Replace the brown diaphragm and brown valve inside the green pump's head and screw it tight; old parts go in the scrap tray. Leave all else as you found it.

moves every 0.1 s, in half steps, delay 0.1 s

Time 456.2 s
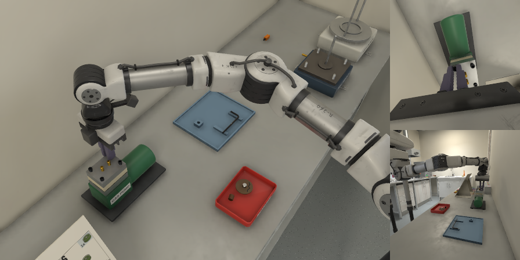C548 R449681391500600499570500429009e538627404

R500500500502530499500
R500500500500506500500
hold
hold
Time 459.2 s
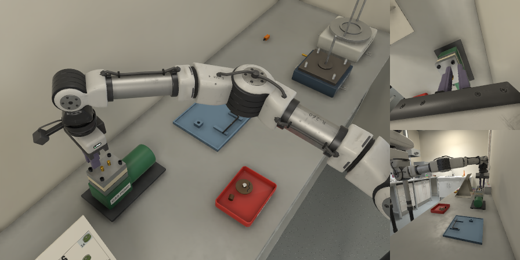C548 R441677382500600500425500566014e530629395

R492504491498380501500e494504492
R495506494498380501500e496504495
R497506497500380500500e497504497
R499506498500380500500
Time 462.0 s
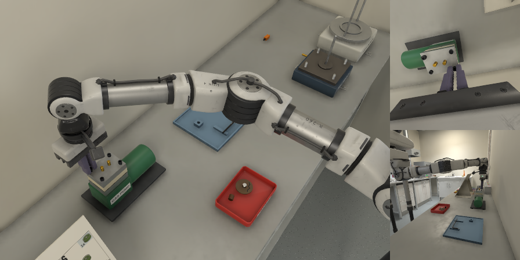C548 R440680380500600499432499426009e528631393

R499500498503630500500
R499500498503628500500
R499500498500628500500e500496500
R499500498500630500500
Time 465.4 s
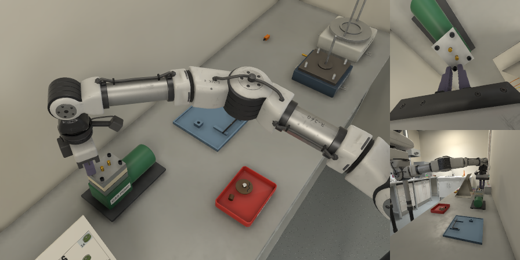C548 R440680380500600499550500414014e529628393

R500500500498372501500e498502501
R500500500498370501500
R500500503498372501500
R500500500500372500500e496504498
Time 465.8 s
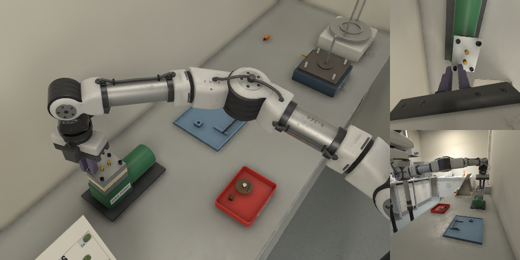C548 R439680380500600500598500478014e529629393

R500500500499370498500
R500500500500370500500e499500498
R500500500498370501500
R500500500498370501500e498502501
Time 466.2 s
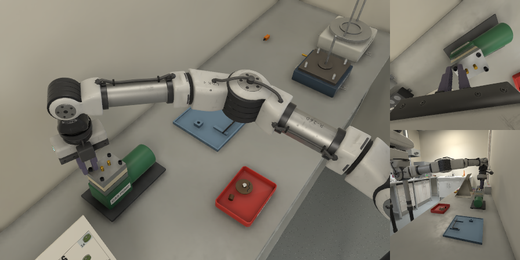C548 R439680379500600500578500563014e528630393

R500500500499372498500
R500500500499372498500e496502495
R500502500498370501500
R500500500498370501500e501498502
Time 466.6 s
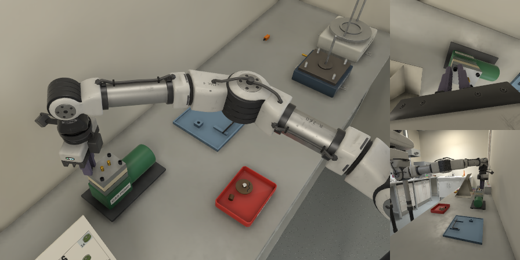C548 R439680379500600500500500600014e528631393

R500500500498372501500
R499498498500372500500
R500502500500370500500e500502500
R500500500500370500500
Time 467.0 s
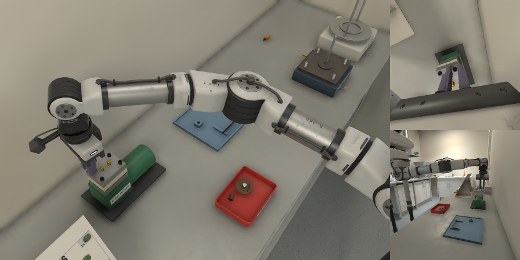C548 R439680380500600500422500563014e528631393

R501498502498370501500
R500500500497372500500e503502500
R500502500497372500500
R499500498500370500500
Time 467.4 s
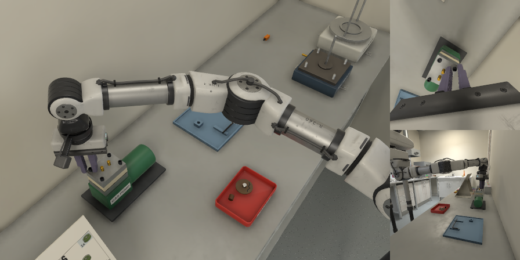C548 R439680380500600499402500478014e528632393

R500500500498370501500e497500500
R500500500498370501500
R501500502498372501500
R500500500500398500500e503500500
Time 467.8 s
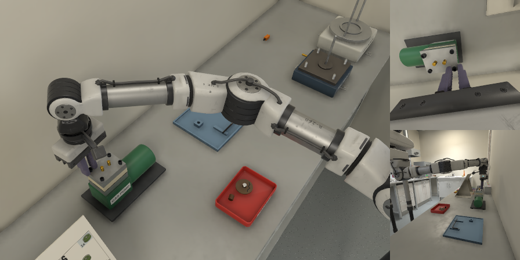C548 R439680380500600499456499410014e528632393

R500500500500446500500
hold
R500500500500498500500
hold
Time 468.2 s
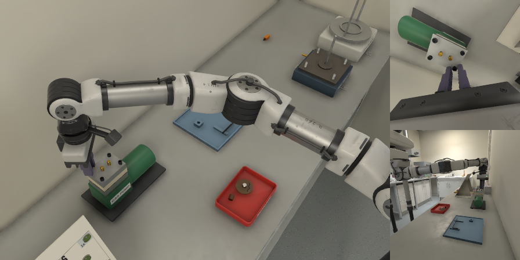C548 R439680379500600500501500400014e528632393

hold
R500500500500500500486
hold
hold
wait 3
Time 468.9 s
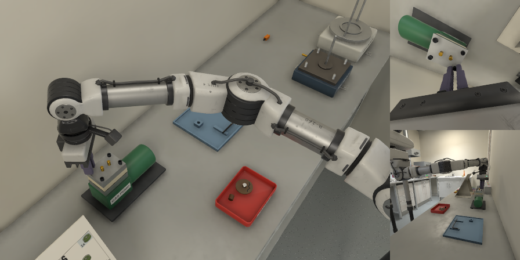C548 R439680380500600500501500400009e528632393

R500500500500508500500
R500500500500550500500
R500500500500596500500e501500502
R502500499500624500500
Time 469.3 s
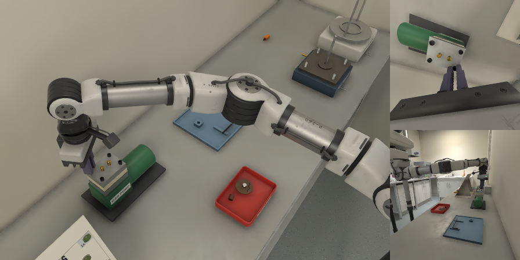C548 R439680380500600500480500402009e528632393

R502500499502628499500e499492498
R500500497502628499500
R500500497502628499500
R500500497502630499500e502496499
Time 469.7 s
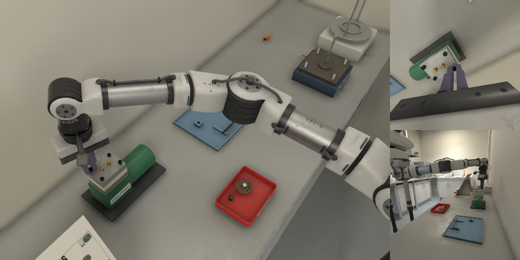C548 R439680380500600500411500454008e528632393

R499500498502630499500
R499500498502630499500
R497500497501628502500e500496500
R497500497501628502500
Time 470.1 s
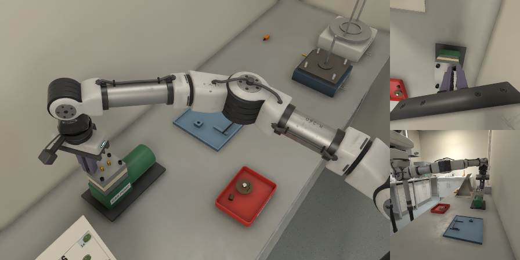C548 R440680380501600500409501541008e528631393

R497500497501630502500
R497500497500630500500e499496498
R496500498501630502500
R496500498501628502500
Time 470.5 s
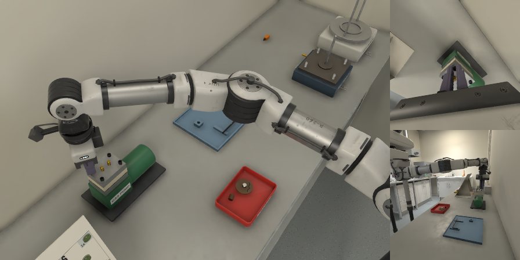C548 R440680380501600500474500597008e528631393

R496500498501628502500e500498500
R497500500501630502500
R497500500501630502500e501494502
R497500500501630502500
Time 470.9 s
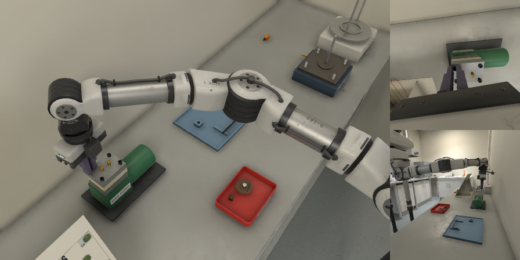C548 R440680379500600500560500580008e529630393

R497500500503628500500e500494497
R497500500503628500500
R497500500502630499500e502490496
R498500501500630500500
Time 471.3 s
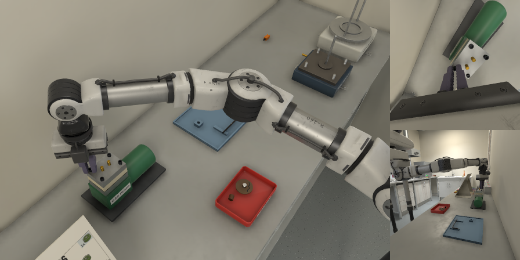C548 R440680379500600500600500504008e529629393

R498500501501630502500
R498500501503630500500e499496498
R498500501503622500500
R500500500502580499500
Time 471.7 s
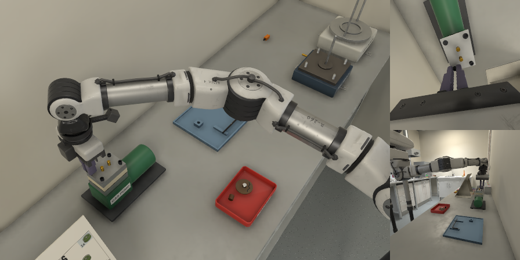C548 R439680379500600500565500424008e529629393

R500500500
hold
hold
R500500500500500500510
R500500500500500500506
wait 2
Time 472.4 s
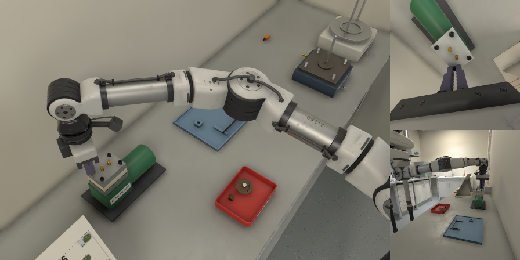C548 R439680379500600500545500411008e528628392

hold
hold
hold
hold
R500500500500474500500
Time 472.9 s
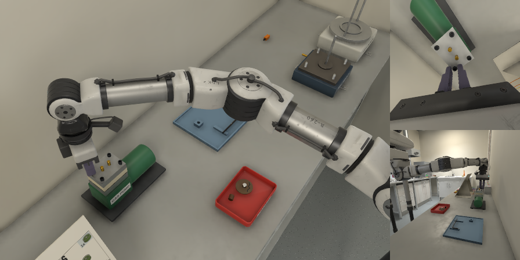C548 R439680379500600500546500411014e528628392

R500500500498426501500e498500501
R500500500498388501500
R500500500498374501500
R500500500498370501500e498504501
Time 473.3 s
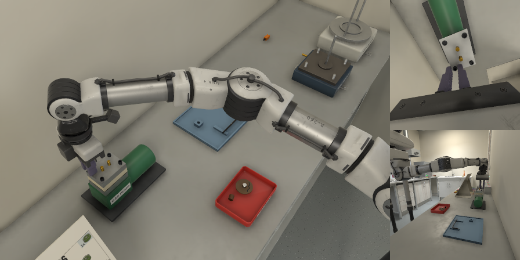C548 R439680380500600500578500438014e529629393

R500500500500370500500
R500500500500370500500e499500498
R500500500499370498500
R500500500497372500500e503500500
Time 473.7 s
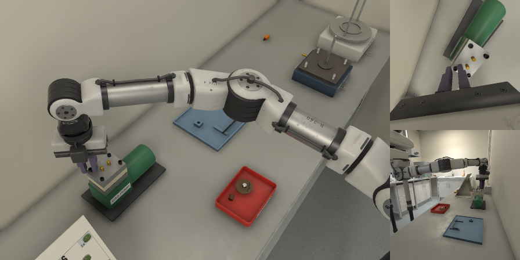C548 R439680379500600500597500522014e529630393

R500500500498372501500
R501500502498372501500
R500500500500370500500e500506500
R500502500500370500500
